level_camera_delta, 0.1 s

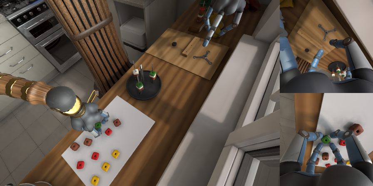R -285 610 190, 0 100 1, 42 0 -91, 41, tips 0 -30 179, 30 0 178, 0 30 178, -31 0 178. L 344 439 609, 0 100 0, 80 0 -60, 36, tips 0 28 179, 146 0 157, 0 -28 179, -146 0 157. Camera 637, -10 86 51, 99 11 0

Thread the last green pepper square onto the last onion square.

R500503500500500500501t500500500i501500501m500501501r501500500 L500500500500500500499t500500500i500500500m500500500r500500500
